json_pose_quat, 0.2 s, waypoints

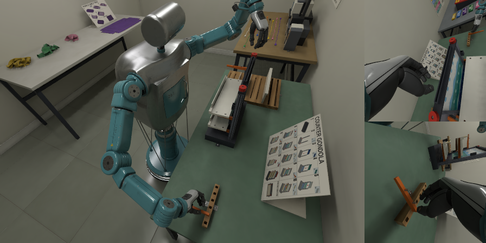R 530 -384 809, 53 9 -85, -17 99 0, 17, tips 15 31 125, 24 63 126, 7 63 125. L 431 301 1232, 0 0 -100, -87 50 0, 18, tips 15 -30 125, 24 -63 125, 6 -64 125. Base. Camera 618 -576 1600, -41 53 -74, 83 56 -5
{"right": {"position": [0.530, -0.384, 0.809], "rotation": [0.277, -0.082, 0.957, 0.023], "gripper": 0.017, "thumb": [0.015, 0.031, 0.125], "index": [0.024, 0.063, 0.126], "middle": [0.007, 0.063, 0.125]}, "left": {"position": [0.431, 0.301, 1.232], "rotation": [0.002, -0.499, 0.866, 0.000], "gripper": 0.018, "thumb": [0.015, -0.030, 0.125], "index": [0.024, -0.063, 0.125], "middle": [0.006, -0.064, 0.125]}, "base": [0.000, 0.000, 0.000]}

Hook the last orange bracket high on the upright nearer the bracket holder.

{"right": {"position": [0.535, -0.383, 0.801], "gripper": 0.018, "middle": [0.007, 0.063, 0.126]}, "left": {"thumb": [0.015, -0.030, 0.124], "index": [0.024, -0.064, 0.125]}}
